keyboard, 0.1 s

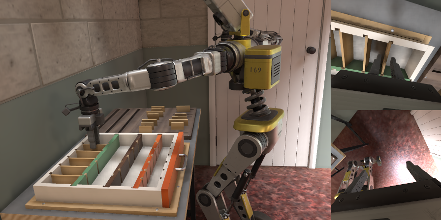R 354 245 1717, 0 100 0, 58 0 82, 110. L -289 413 964, 0 100 0, 16 0 99, 26. Base. Camera 455, -2 30 95, 100 6 0

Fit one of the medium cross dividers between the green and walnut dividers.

L> d7 r10 w6
